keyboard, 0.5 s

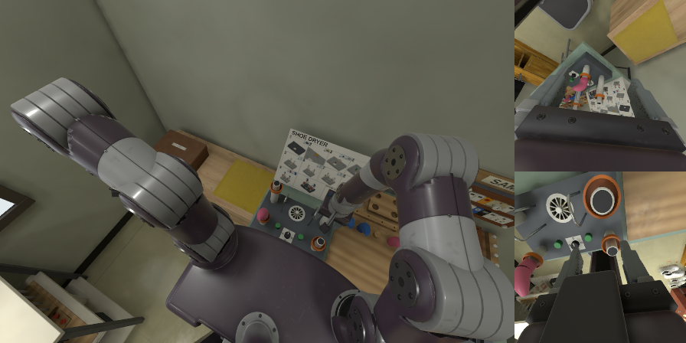R 258 739 245, 0 100 1, 86 1 -50, 62. L -295 639 308, 44 89 6, -14 1 99, 94. Base. Camera 991, 0 85 53, 100 0 0

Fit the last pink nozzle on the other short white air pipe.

R> d119 f22 s26 e6
